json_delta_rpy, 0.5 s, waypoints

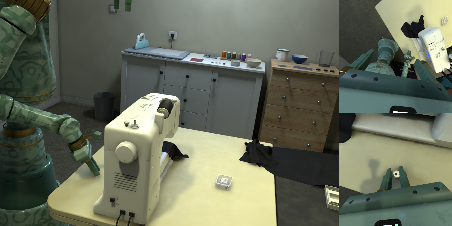R 225 -315 19, 47 -17 -86, -33 -95 1, 19. L 404 -79 605, 0 0 -100, 0 -100 0, 110. Camera -127 -1390 679, 49 80 -34, 87 -49 8

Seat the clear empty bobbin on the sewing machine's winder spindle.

{"right": {"position": {"x": -79.7, "y": -94.8, "z": 127.7}, "rotation": {"roll": 0.1, "pitch": 0.2, "yaw": 2.9}, "grip": 0.10}, "left": {"position": {"x": 0.1, "y": -0.2, "z": 0.1}}}
